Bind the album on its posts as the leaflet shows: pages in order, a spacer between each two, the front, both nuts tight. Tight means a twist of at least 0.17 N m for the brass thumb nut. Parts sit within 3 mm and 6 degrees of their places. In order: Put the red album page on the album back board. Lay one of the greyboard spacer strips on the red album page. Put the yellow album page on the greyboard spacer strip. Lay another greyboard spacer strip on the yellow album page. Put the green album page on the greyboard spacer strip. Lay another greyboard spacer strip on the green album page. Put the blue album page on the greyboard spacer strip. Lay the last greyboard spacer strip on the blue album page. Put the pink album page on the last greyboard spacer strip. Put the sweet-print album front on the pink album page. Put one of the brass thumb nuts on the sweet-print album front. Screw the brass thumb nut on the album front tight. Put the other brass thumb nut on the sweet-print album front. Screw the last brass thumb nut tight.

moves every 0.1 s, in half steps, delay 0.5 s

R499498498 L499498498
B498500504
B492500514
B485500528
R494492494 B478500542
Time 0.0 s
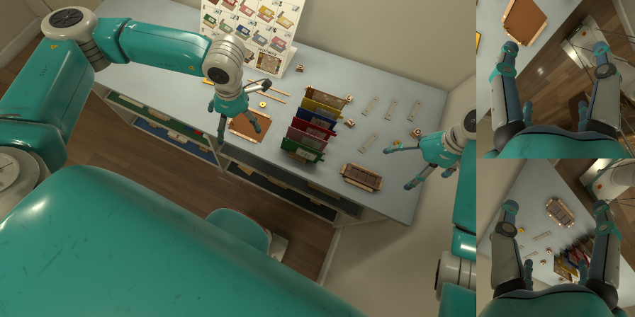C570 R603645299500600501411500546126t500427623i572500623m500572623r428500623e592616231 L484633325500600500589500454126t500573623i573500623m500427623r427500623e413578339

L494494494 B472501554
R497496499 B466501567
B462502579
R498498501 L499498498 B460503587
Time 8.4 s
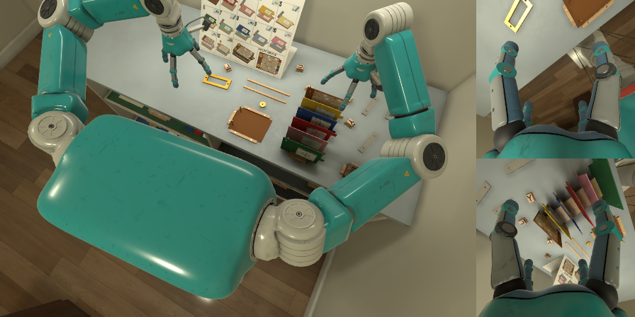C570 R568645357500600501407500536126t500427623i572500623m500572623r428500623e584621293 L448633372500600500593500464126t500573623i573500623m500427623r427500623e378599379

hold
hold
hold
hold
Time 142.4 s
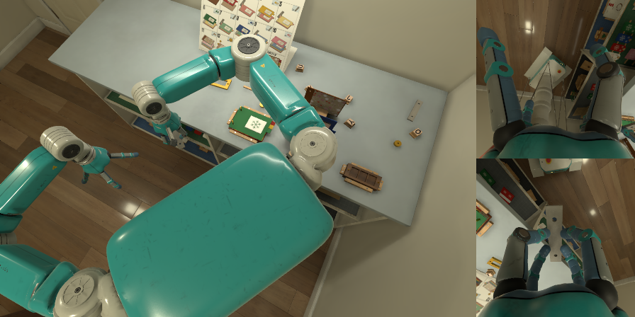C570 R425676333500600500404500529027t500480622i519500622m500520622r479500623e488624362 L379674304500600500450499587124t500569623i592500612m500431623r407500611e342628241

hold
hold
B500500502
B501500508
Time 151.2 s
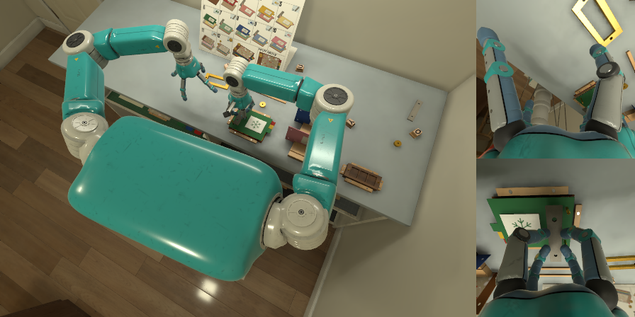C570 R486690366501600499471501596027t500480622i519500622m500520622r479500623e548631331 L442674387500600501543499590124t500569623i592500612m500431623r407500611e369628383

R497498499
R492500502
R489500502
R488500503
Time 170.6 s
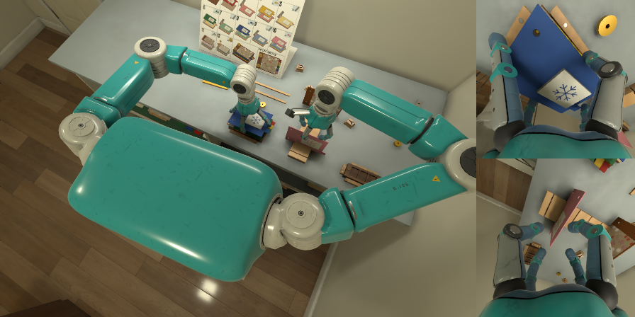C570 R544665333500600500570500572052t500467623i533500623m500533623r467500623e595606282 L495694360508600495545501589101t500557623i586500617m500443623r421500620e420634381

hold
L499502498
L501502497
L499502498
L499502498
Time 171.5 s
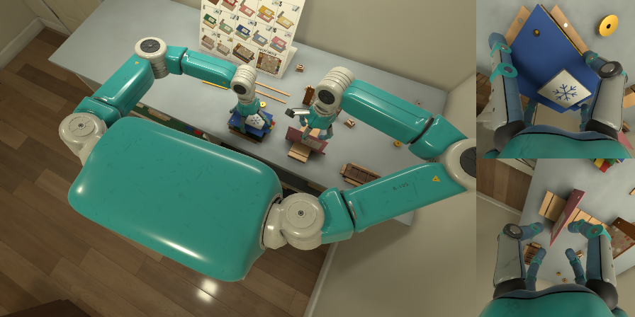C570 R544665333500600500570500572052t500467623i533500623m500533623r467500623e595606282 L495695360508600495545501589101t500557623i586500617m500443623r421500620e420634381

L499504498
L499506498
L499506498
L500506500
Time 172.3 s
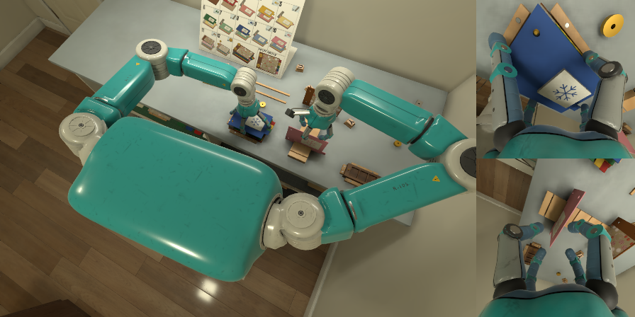C570 R544665333500600500570500572052t500467623i533500623m500533623r467500623e595606282 L495697360508600495545501589101t500558623i586500617m500443623r421500620e420636380

hold
L499500498
hold
hold
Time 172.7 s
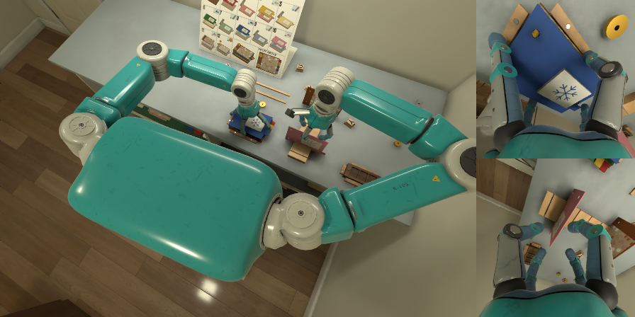C570 R544665333500600500570500572052t500467623i533500623m500533623r467500623e595606282 L495699360508600495545501589101t500558623i586500617m500443623r421500620e420637380

Lt500495501m500507501
Lt500498500i501500500m500502500
Lt500501500m500499500
Lt500502500m500498500
Lt500503500m500497500
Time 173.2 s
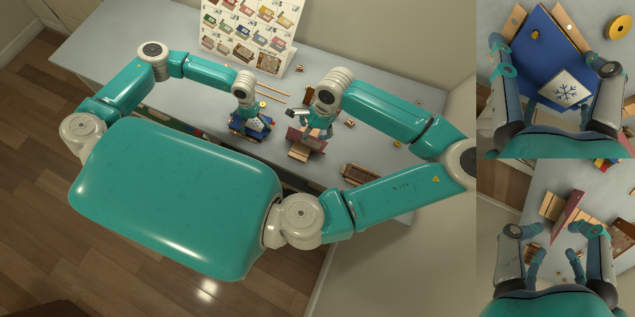C570 R544665333500600500570500572052t500467623i533500623m500533623r467500623e595606282 L495700360508600495545501589101t500558623i586500617m500443623r421500620e420637380

Lt500504500i499500501m500496500
Lt500506500i505500497m500494500r492500495
Lt500504500i507500494r490500494
Li508500494r489500493
Lr492500495
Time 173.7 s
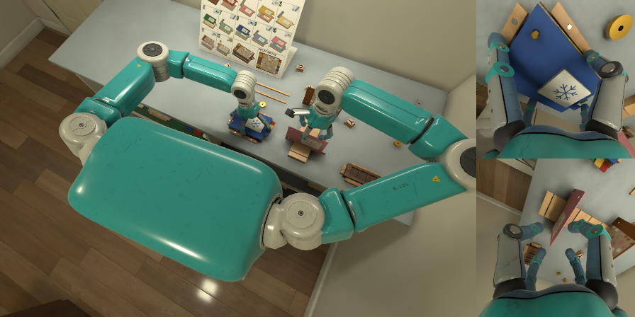C570 R544665333500600500570500572052t500467623i533500623m500533623r467500623e595606282 L495700360508600495545501589105t500559623i586500617m500441623r421500620e420637380

L502494499i506500495r494500495
L500480500i503500497r494500496
L496460500i503500497
L481440507i503500497
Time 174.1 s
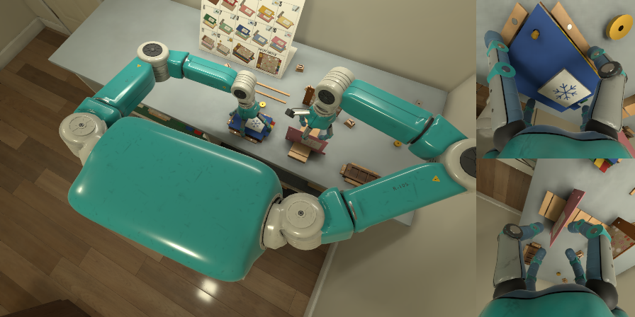C570 R544665333500600500570500572052t500467623i533500623m500533623r467500623e595606282 L495700360508600495545501589116t500565623i589500615m500435623r416500617e420637380

L461430516501500502500t500503500i503500497m500497500
L431436532502500503500
L403448544503500505500
L390454549503500505500
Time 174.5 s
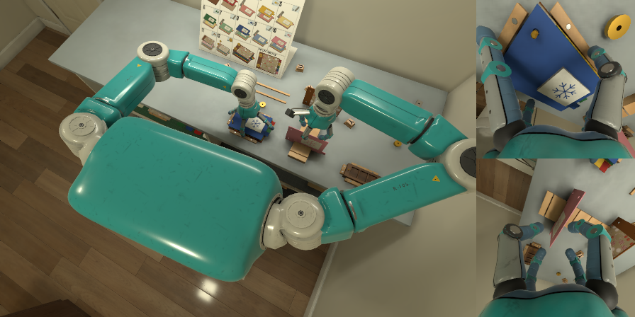C570 R545665333500600500570500572052t500467623i533500623m500533623r467500623e595606282 L495698360508600495545501589117t500565623i593500611m500435623r406500610e420635381

L388458550503500505500
L390458549501500506500
L390458549501500506500
L391458551503500505500
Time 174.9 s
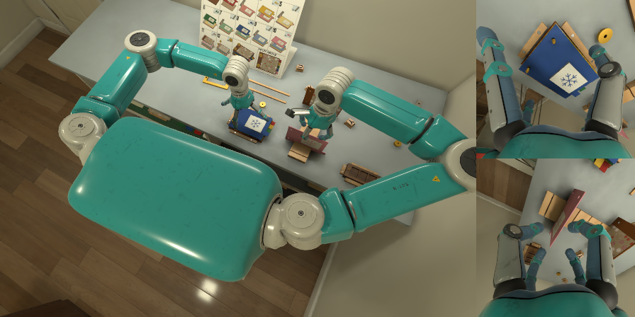C570 R545665333500600500570500572052t500467623i533500623m500533623r467500623e595606282 L484685366507600496545501589123t500568623i593500612m500432623r404500609e406627385

L396458548503500505500
L413464538
L437474528502500503500
L467486515
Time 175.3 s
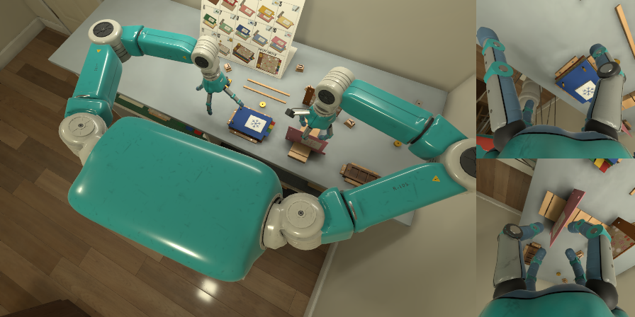C570 R544665333500600500570500572052t500467623i533500623m500533623r467500623e595606282 L463677375504600498545500589124t500569623i592500612m500431623r404500609e389622386

L489494504
hold
hold
B500500501
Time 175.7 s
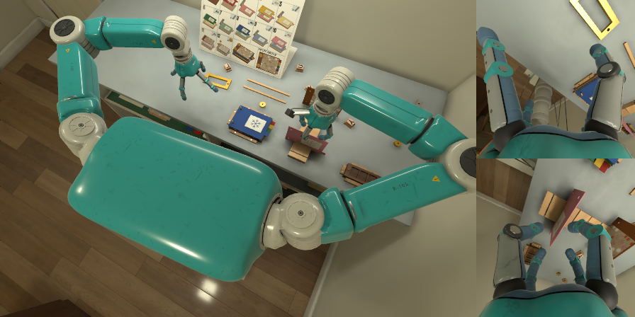C570 R544665333500600500570500572052t500467623i533500623m500533623r467500623e595606282 L441669385501600499545500589124t500569623i592500612m500431623r404500609e368616382

B499500505
B499500513
B498500521
L498496497 B497501528
B497502534
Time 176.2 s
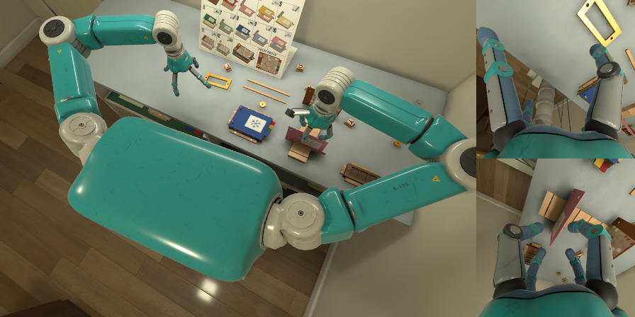C570 R544665333500600500570500572052t500467623i533500623m500533623r467500623e595606282 L437668388500600500545500589124t500569623i592500612m500431623r404500609e364615381

B496503541
R499498503 B495504546
R498498501 L497498499 B495505552
B495507558
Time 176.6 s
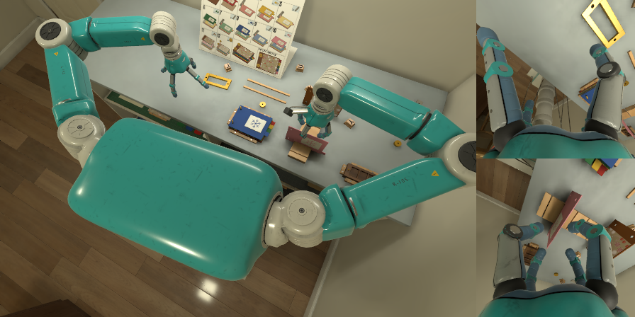C570 R542665336500600500567500575052t500467623i533500623m500533623r467500623e595606288 L433668386500600500541500591124t500569623i592500612m500431623r404500609e359615375

B494508565
B493510571
R497498499500498500500 B493512578
L499498498 B493514585
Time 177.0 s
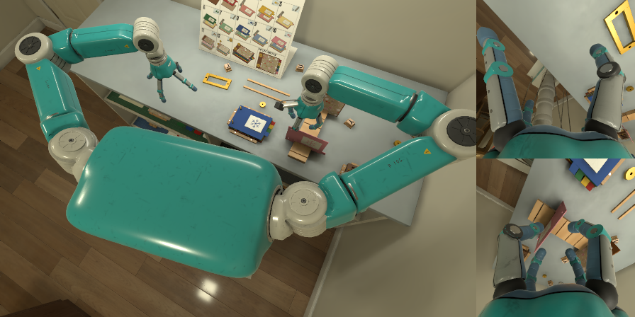C570 R536665342500600500559500581052t500467623i533500623m500533623r467500623e593606299 L422667381500600500532500595124t500569623i592500612m500431623r404500609e351615364

B494516590
L499498498 B494517597
B495520599
B495522598
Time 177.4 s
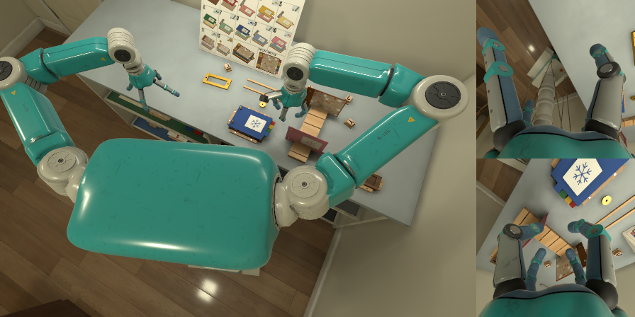C570 R524665352500600500545500589052t500467623i533500623m500533623r467500623e588606319 L405668372500600500516500599124t500569623i592500612m500431623r404500609e338615343

R498498501 L498498501500498500500 B494525597
B494527596
B494530599
B494532595
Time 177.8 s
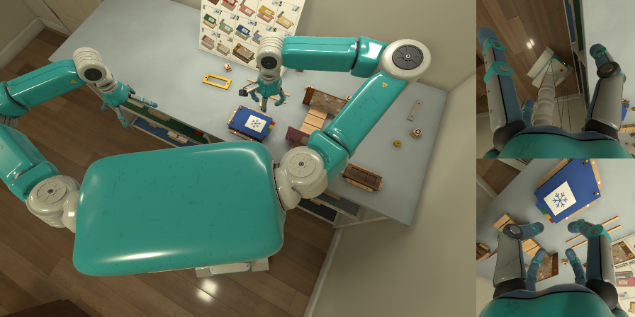C570 R503665363500600500521500598052t500467623i533500623m500533623r467500623e571606351 L383668353500600500491500600124t500569623i592500612m500431623r404500609e324615304

B493535590
B493538589
B493541587
B493543584
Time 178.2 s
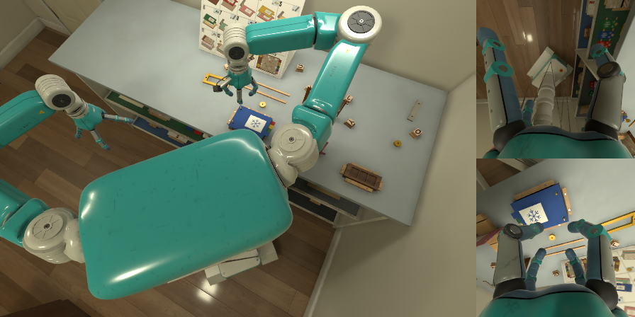C570 R483665370500600500498500600052t500467623i533500623m500533623r467500623e555606370 L368667333500600500469500595124t500569623i592500612m500431623r404500609e321615277

B493545579
B494549570
B494551558
B493554550
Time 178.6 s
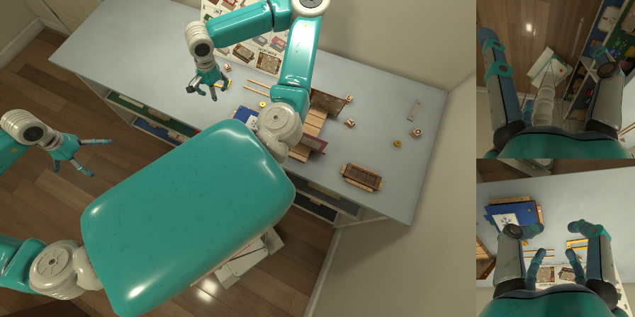C570 R459665372500600500474500597052t500467623i533500623m500533623r467500623e529606390 L357667309500600500446500584124t500569623i592500612m500431623r404500609e325615243

L503496501500502500500 B493556545
R506496499 B492557554
B493559550
B494561533
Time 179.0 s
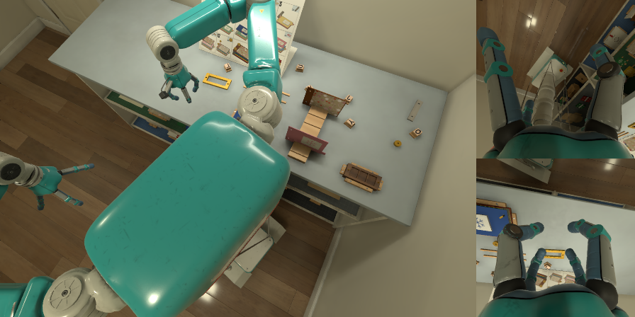C570 R432665369500600500449500586052t500467623i533500623m500533623r467500623e492606405 L350668281500600500426500567124t500569623i592500612m500431623r404500609e338615207

B495562519
L502496503 B495564508
R506496499 L503496501 B494564513
B495563522
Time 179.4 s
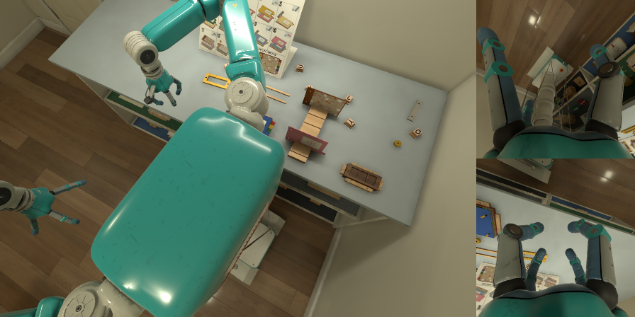C570 R419664364500600500438500578052t500467623i533500623m500533623r467500623e473606409 L350667265500600500418500557124t500569623i592500612m500432623r404500609e349615190

B494563521
B491563499
R505498504500502500500 Li505500495 B484563484
R509496499 L509494499 B476561478
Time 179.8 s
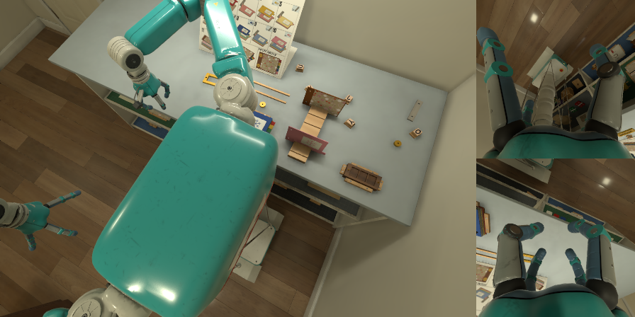C570 R415665363501600500435500576052t500467623i533500623m500533623r467500623e470606409 L350668262500600500415500553124t500569623i592500612m500432623r404500609e350615189

Li503500497 B470559469
R502498499 L502498499i503500497 B466557460
B463555453
L501498502 B460553450
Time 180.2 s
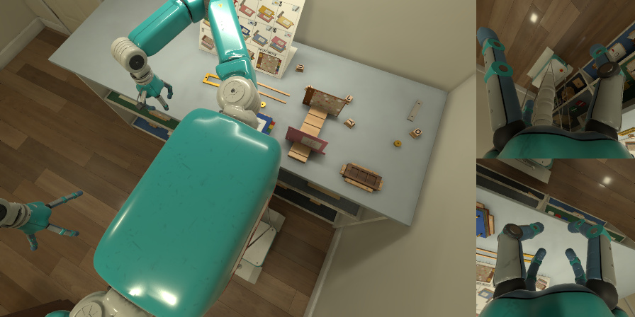C570 R418665363501600500436501577052t500467623i533500623m500533623r467500623e475606408 L351668262500600500416500555124t500569623i592500612m500432623r404500609e351615189

B460549453
B462545460
B466543465
L502496499 B472540478
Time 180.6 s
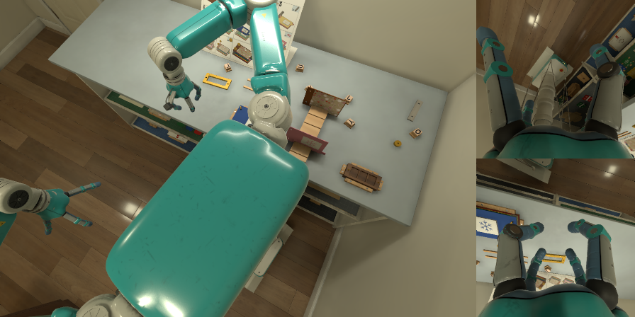C570 R445665361501600500449500586052t500467623i533500623m500533623r467500623e507606397 L363668272500600500426500567124t500569623i593500612m500432623r404500609e350615200

B479538492
B488536505
R498498504 L498500501 B496536508
B502536491
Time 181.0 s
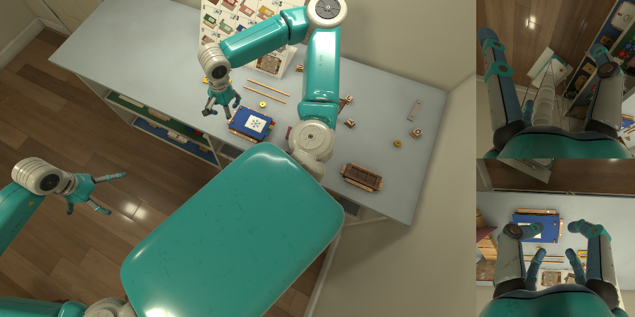C570 R477665353500600500467500595052t500467623i533500623m500533623r467500623e545606376 L379668282500600500440500580124t500569623i592500612m500432623r404500609e352615214

R497498499 B508536456
R505500501 L505496504 B513536425
L505496504 B515534411
R501498502 L499498503 B515531405
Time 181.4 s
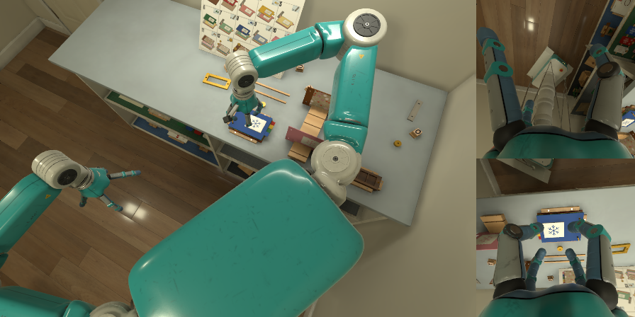C570 R489665347500600500474500597052t500467623i533500623m500533623r467500623e556606366 L387667283500600500446500584124t500569623i592500612m500432623r404500609e355615215

B515529406
R503496498 B514526413
B511523425
R499498498 B507521439
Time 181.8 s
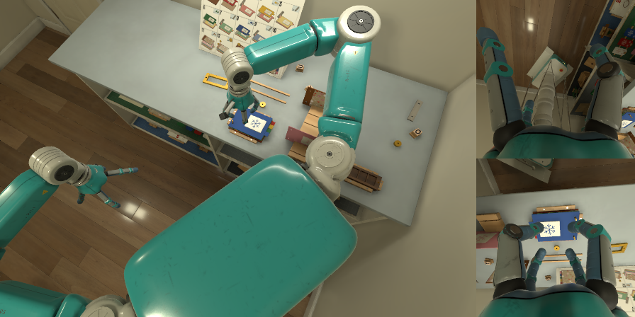C570 R492665351500600500480500598052t500467623i533500623m500533623r467500623e564606363 L386667293500600500451500587124t500569623i592500612m500431623r404500609e349615233

B503519463
R499496498
L500498496
L499498494
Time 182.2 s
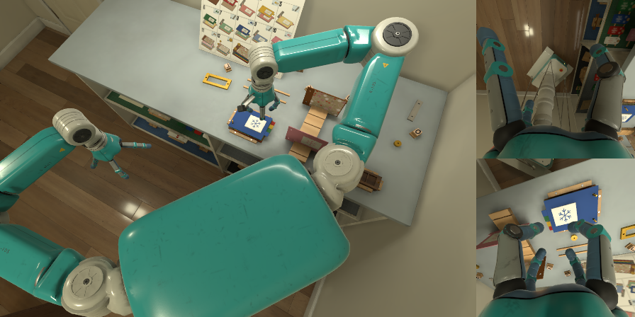C570 R507665353500600500498500600052t500467623i533500623m500533623r467500623e581606351 L392667316500600500468500595124t500569623i592500612m500431623r404500609e346615263

R502498499
hold
hold
L502496499
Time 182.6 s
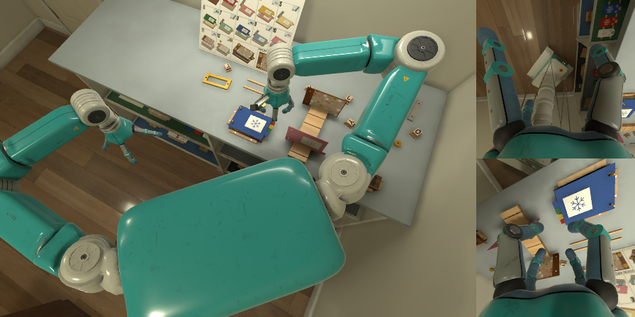C570 R515665352500600500507500600052t500467623i533500623m500533623r467500623e586606345 L397668325500600500477500597124t500569623i592500612m500432623r404500609e346615272

hold
hold
R527502503500498500500 B500500500
R558506507
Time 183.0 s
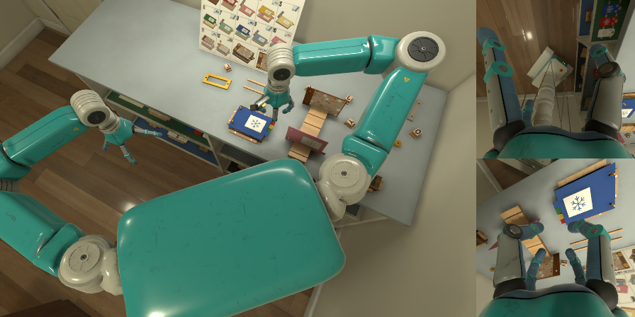C570 R515665351500600500507500600052t500467623i533500623m500533623r467500623e586606345 L397668324500600500477500597124t500569623i592500612m500432623r404500609e346615272

R589512512500496500500
R610514516500494500500
R620516517500494500500
R618516518500494500500
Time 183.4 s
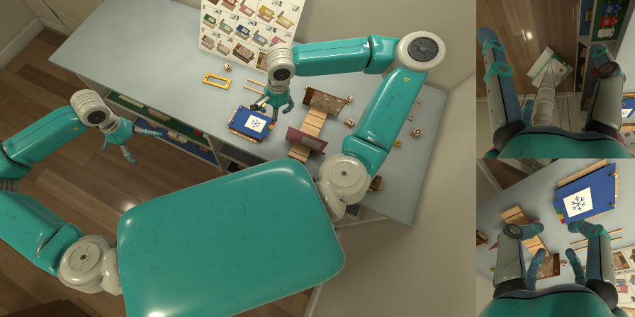C570 R515665351500600500507500600052t500467623i533500623m500533623r467500623e586606345 L397668324500600500477500597124t500569623i592500612m500431623r404500609e346615272

R618516518500494500500
R618516518500492500500
R620516517500492500500
R620516517500494500500
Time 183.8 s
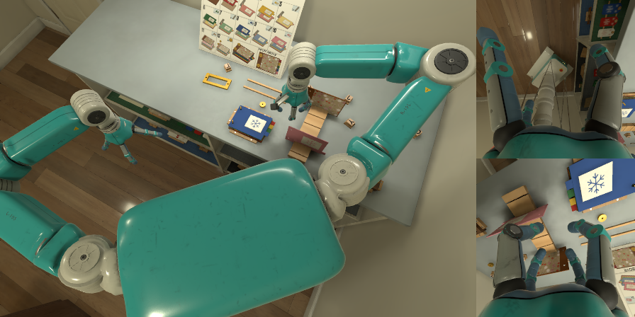C570 R532667354500600500504500600052t500467623i533500623m500533623r467500623e601606334 L397668324500600500477500597124t500569623i592500612m500431623r404500609e346615272

R618516518500494500500
R618516518502494499500
R618516518502494499500
R618514518500492500500
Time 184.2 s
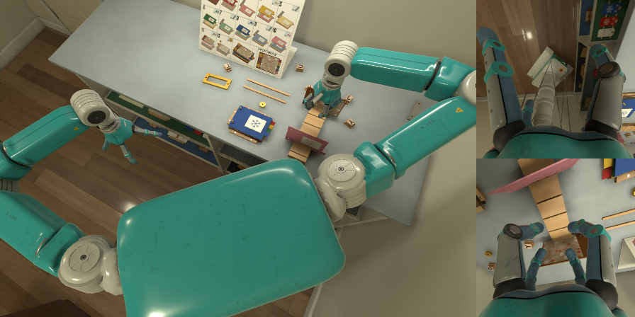C570 R560672359500600500498500600052t500467623i533500623m500533623r467500623e614601311 L397667324500600500477500597124t500569623i592500612m500432623r404500609e346615272

R619516520499492498500
R618516518499494498500
R618516518500494500500
R618516518502492499500
